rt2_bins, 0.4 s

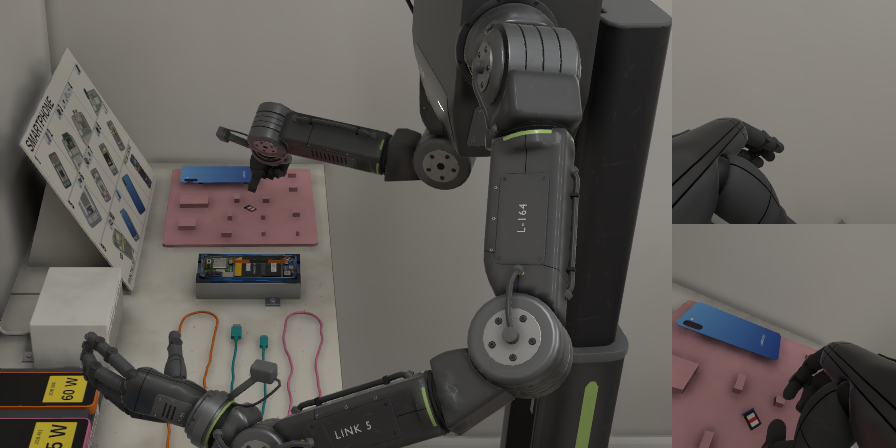R 321 -472 64, 23 -13 -96, -34 -94 5, 11, tips 14 22 90, 15 56 92, 5 36 62, -9 33 56, -18 33 50. L 511 271 249, 30 -94 17, -91 -34 -22, 81, tips 13 10 103, 18 -89 104, 3 -89 105, -11 -90 102, -24 -88 86. Base. Camera 450 1328 971, -13 -87 -48, -99 14 3

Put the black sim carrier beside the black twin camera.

0 127 119 110 127 126 91 220 128 128 128 128 128 128 128 128 128 128 128 128 128 128 128 128 128 128 128 128 128 0 128 128 128 128 128 128 128 128 128 128 128 128 128 128 128 128 128 128
